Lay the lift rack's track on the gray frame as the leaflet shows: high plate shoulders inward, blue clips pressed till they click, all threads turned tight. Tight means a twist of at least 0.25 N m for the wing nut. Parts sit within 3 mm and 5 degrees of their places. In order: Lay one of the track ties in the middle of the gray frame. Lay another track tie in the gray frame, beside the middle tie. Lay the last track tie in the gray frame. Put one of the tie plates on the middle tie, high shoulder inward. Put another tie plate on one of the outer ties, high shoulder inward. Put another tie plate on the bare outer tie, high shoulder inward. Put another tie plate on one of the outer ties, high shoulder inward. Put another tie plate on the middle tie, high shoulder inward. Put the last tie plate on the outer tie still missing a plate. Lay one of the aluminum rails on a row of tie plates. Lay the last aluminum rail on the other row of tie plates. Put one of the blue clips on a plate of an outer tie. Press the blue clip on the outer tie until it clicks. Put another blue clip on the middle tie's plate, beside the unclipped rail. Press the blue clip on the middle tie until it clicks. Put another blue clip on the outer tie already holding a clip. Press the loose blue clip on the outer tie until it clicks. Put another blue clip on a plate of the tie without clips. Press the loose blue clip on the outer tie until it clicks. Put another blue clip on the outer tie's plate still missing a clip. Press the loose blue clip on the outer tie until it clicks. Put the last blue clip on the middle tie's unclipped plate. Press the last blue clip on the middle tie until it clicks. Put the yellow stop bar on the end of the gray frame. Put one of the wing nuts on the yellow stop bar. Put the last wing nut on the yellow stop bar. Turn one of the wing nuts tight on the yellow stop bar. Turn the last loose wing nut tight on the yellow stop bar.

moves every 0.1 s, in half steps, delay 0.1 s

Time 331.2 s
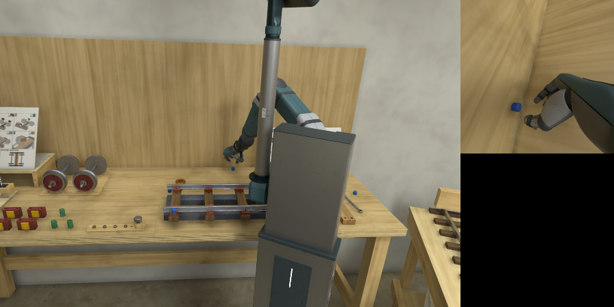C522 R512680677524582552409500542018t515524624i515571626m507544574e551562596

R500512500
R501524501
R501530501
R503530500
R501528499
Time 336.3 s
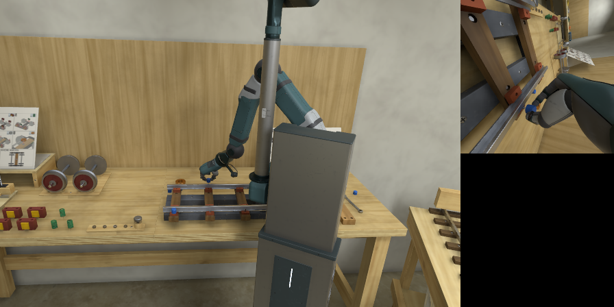C522 R482670598498583556401505489006t515531624i516560625m507545563e537540560

hold
R500500500500500500500
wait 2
R500500500499500499500
R499502501499500496500
hold
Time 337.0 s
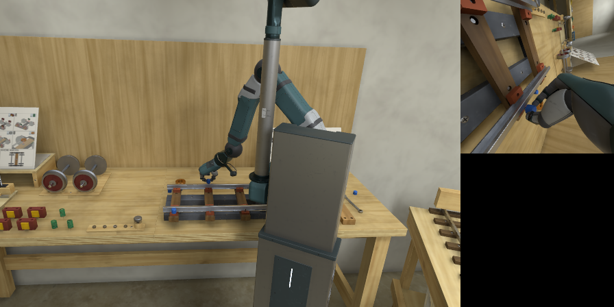C522 R482671598500584554401508489006t515531624i516560625m507545563e537540560

R500502500
R501506499500500500500
R501510499
R500512500
R500512500
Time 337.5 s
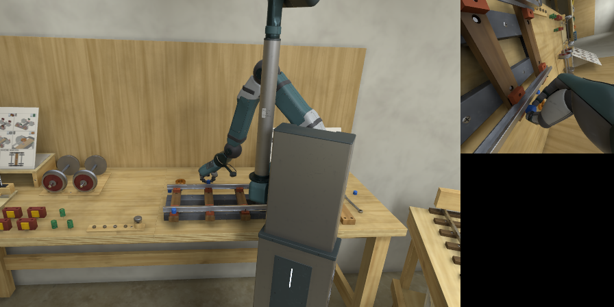C522 R482672598501584554401509488006t515531624i516560625m507545563e536541560

R500508500
hold
hold
R503500500t501510497i502491497
Rt500503499i500497499
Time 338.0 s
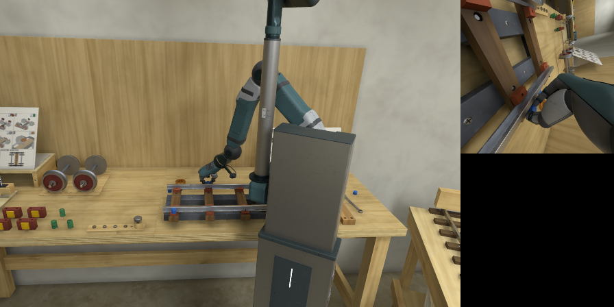C522 R481674598501584554401509488006t515531624i516560625m507545563e535542561

Rt500499500i500501500
R501498501t500496500i500503500
R501492501t500495500i500504500
R501484501t500503499i500497499m499498512
R500482500t500510498i501491498m499498510
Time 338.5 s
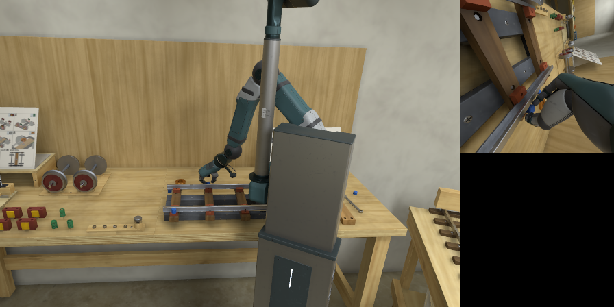C522 R482673598501584554401509488012t515527624i516564626m507545563e535541561

R499482501t501515497i502486496m500500504
Rt500498501i500501501m500501503
Rt500499500i500501500m500500502
Rt500496502i499507502m500500503
Rt500501500i500499500
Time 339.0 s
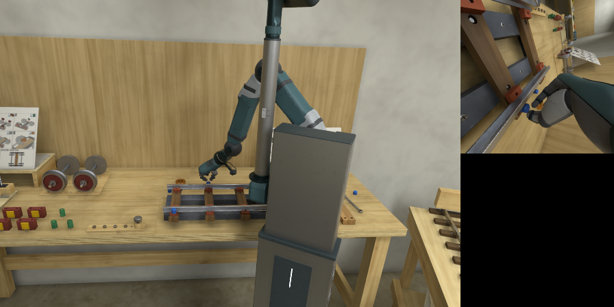C522 R482670599501584554401509488001t515534623i516557624m506543573e537539559

Rt500502501i500499501
Rt500504501
Ri500497501
Rt499505500i500496500
Rt499506500i500495500
Rt500504499i501496499
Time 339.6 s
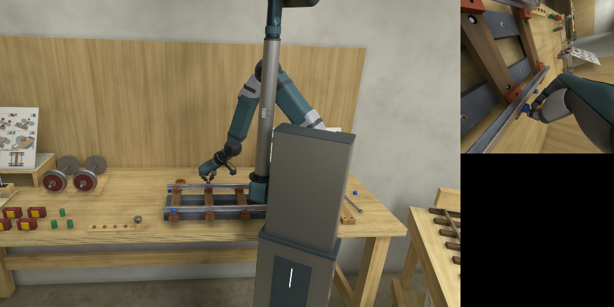C522 R482670599501584554401509488000t515538625i516555626m506543574e537539559

Rt501509497i502491497m500500498
R500502500t501514495i502486495m500500497
R500506500t501506498i501494498m500500497
R500510500t501504499i501496499m500500497
R500512500t501503499m500500497
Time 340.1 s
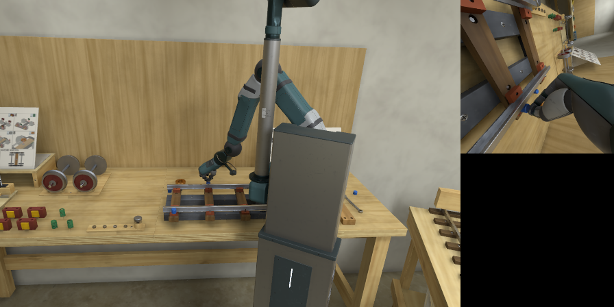C522 R482670599501584554401509488000t515542624i517552626m506544571e537540560

R501514499m500500497
R501518499t501506498i501493498
R503520500t501509497i501491497
R503522500t503511496i502490496m500500499
R503522500t503512496i502490496m500501498
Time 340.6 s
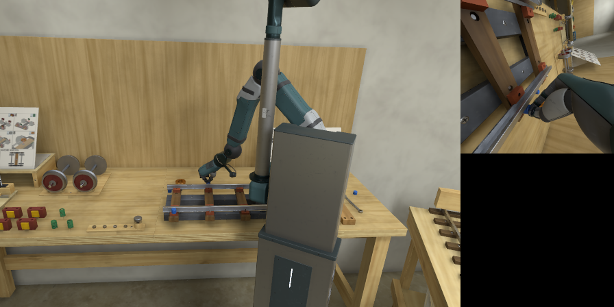C522 R481672599500584554401508488000t513540625i517551626m506544568e535541561

Rt503514496i502489496
R503518500t503515495i502488495m500501498
R504508499
R504500499t503515495i502487495m500500498
R503490500
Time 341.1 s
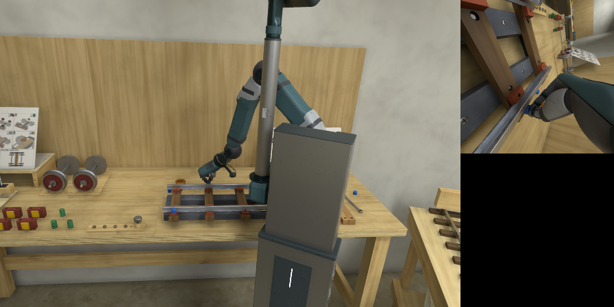C522 R481672599500584554401508488000t513540625i517551625m506545565e535541560

R503480500
R503474500t503513495m500500499
R501472501
R500472500
R500476500
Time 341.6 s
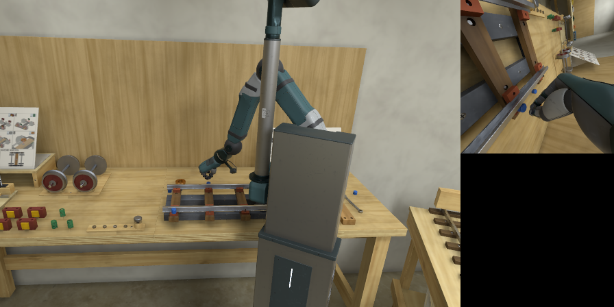C522 R482667599501584554401509488000t513542624i517551626m506545563e539538558

hold
hold
Rt503510497i502490496m500501499
Rt502503499i501497499
Rm500500502
Rt502503498i501497499m500499504 B496500500
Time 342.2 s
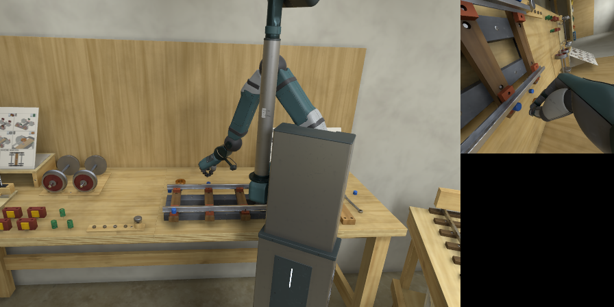C522 R482664598501584554401509488000t513542624i517551626m506546562e541536557

B488500500
Rm500499503 B481500500
B483500500
hold
Rt501503499m500500501
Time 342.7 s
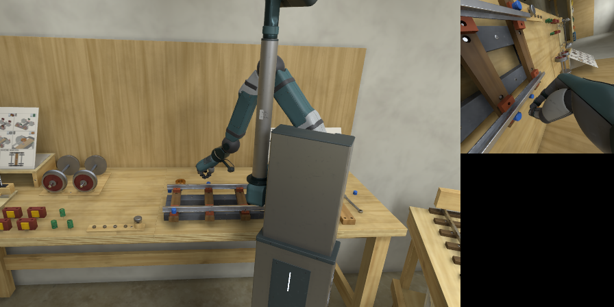C522 R479664592501584554401509488000t514541624i518551626m506544567e538536552

Ri500498499
hold
hold
hold
hold
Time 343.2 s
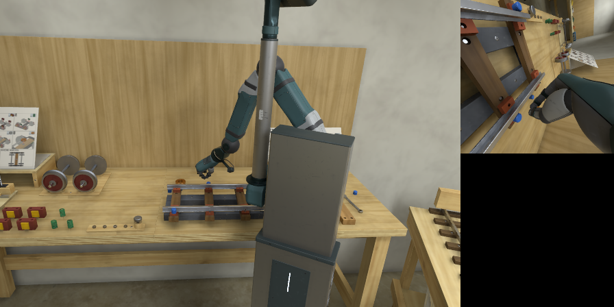C522 R479664593501584554401509488000t514541624i517552625m506544568e538536552

R515500521497508500500t501502499i500499500
R534502543494518500500t501494500i500506501m500500503
R552506564492526500500t501486501i499515501m500500505
R563510575490532499500t500484501i498517500m500500506
R572512578490534499500t500488500
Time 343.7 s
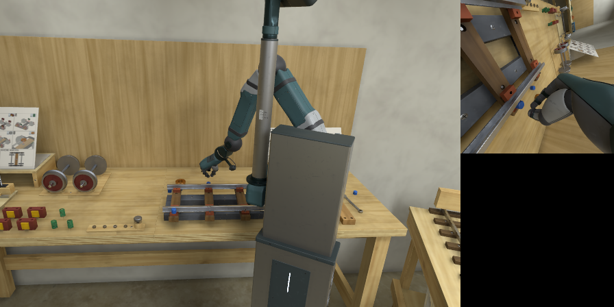C522 R485665600507586550400509499000t515535624i517558626m506544571e540536555

R577516578489536500500
R583516575489536500500t500498500
R586518572489536500500
R587518568490534501500t501501500
R592518564490534501500
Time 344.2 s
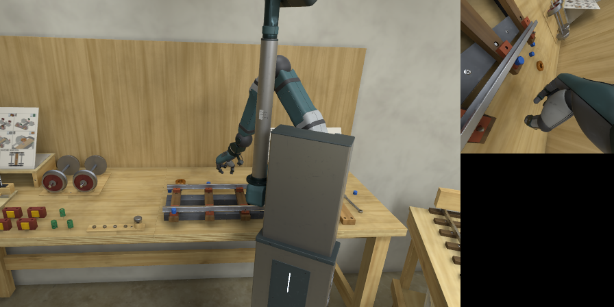C522 R505669619521591536405510530018t514523624i515570626m506544575e547538566

R595518558490536501500
R597518556490536501500
R599518551490536501500
R599516546492534503500
R595516539492534503500
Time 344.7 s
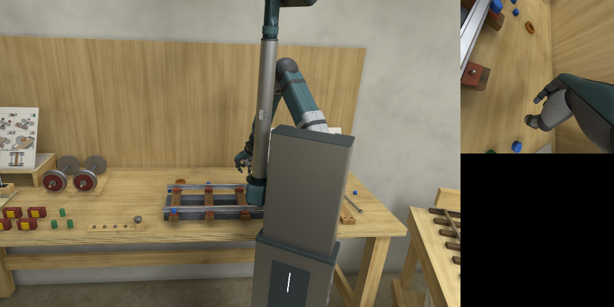C522 R529674633529594519419513558017t515524624i515570626m506544575e556540576

R588516534493530501500
R569518524496522501500
R548518514496516501500
R527510507
R511502503500502500500
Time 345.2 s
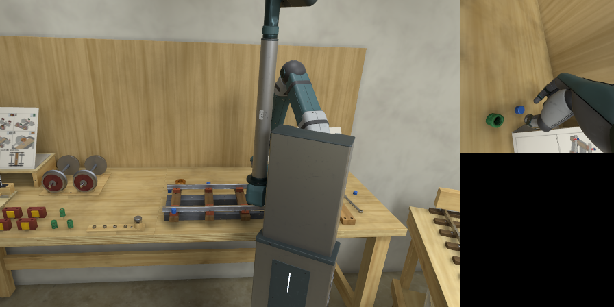C522 R548679640530595506435516574017t515524624i515570626m506544575e565544583

R503500500
hold
R500502500
R497512497
R496524496500498500500
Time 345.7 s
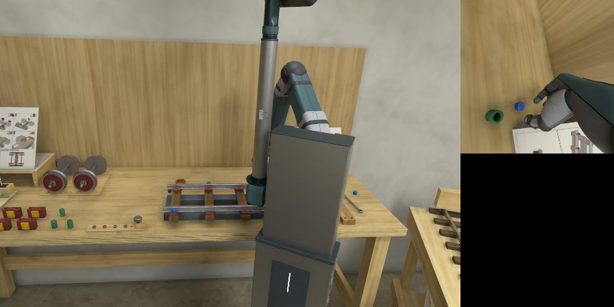C522 R549680640530595506436516575017t515524624i515570626m506544575e565544583

R493530496
R493530496
R496530496
R499528499
R500518500
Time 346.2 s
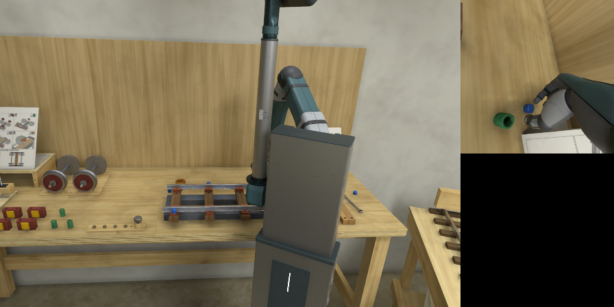C522 R548688639530595506435516574017t515524624i515570626m506544575e563549587

hold
hold
Rt500503501i500495500
hold
Rt500504500i500495500
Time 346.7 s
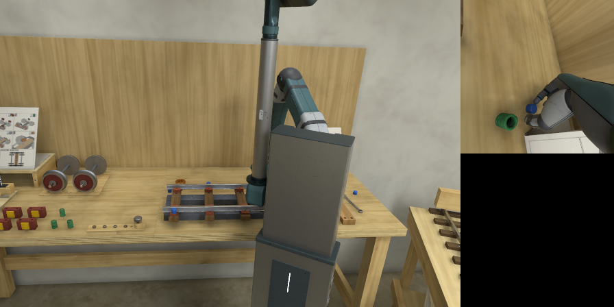C522 R548689639530595506435516574015t515526624i515568626m506544575e563551589

Rt500505500i500495500
Rt500505500i500495500
Rt500504500i501495500
Rt500502499i500497499
Rt500506498i501493498m500500498
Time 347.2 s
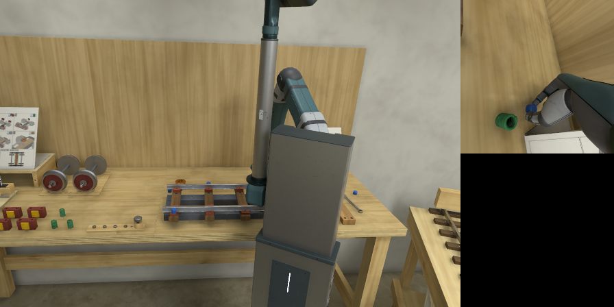C522 R548689639530595506435516574008t515530625i516562626m506544575e563551589

Rt501511497i502489496m500500497
Rt501512497i502488496m500500497
Rt501512497i502487496m500500497
Ri501488496m500500497
R500498500m500500497
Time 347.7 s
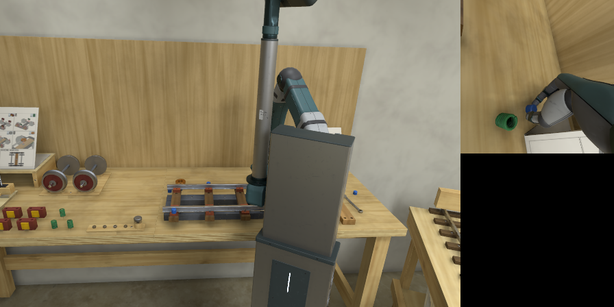C522 R548689639530595506435516574006t515531624i516560625m506544571e563551589

R500486500m500500497
R494474500500498500500
R473472498500494500500m500500497
R446476500500488500500
R419480498500482500500m500500497
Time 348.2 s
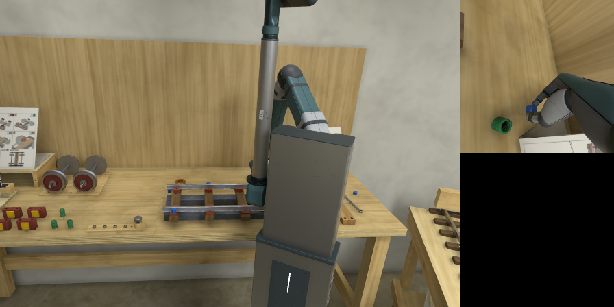C522 R544684639529595507433516572006t515531624i516560625m507544567e562548586

R401482494500478500500
R391482487500476500500m500500497
R388482481500476500500
R388482476500478500500
R390482471499478501500
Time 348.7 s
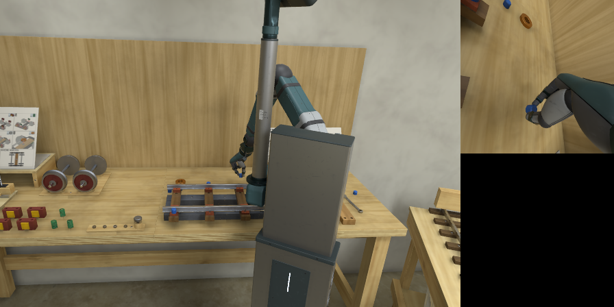C522 R518680637528595513420516557006t515531624i516560625m507544563e552547580

R390484466500478500500
R391484461501478501500
R394484456501478501500
R396482452500478500500
R397484447500478500500
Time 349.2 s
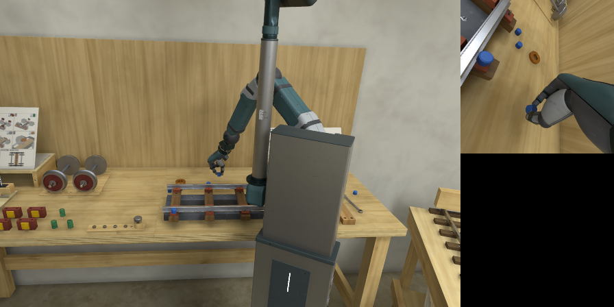C522 R490675628525595518410516540006t515531624i516560625m507544563e540548573

R401484443499480501500
R404484437499480501500
R404484435500480500500
R407484432500478500500
R411484428500480500500
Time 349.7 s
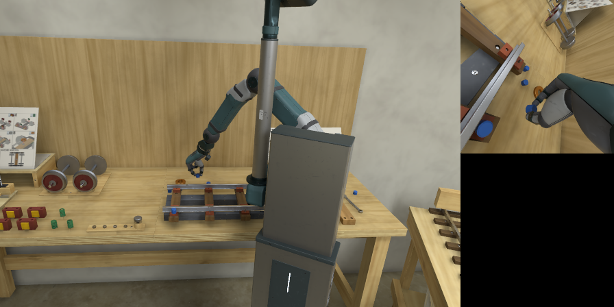C522 R465671613521595522404516522006t515531624i516560625m507544563e530549565

R420486428500482503500
R428488430500484503500t502513496m500501500
R446496446500486500500
R463504463500490500500
R482504479
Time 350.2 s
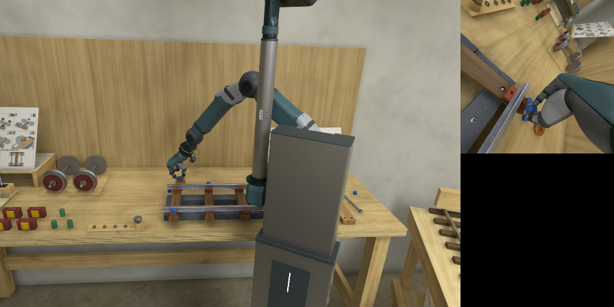C522 R447669597517595525402516507006t516531624i515560625m507545562e523551556

hold
R500500497
hold
R500502500
R500506500501502504500
